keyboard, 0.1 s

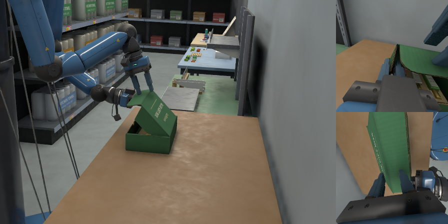R -73 385 1441, 33 94 -5, -93 33 13, 40. L -47 459 1509, 98 12 -13, -13 -1 -99, 18. Base. Camera 573, 1 31 95, 100 -4 0

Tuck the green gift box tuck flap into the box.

L> a11 r1 w3
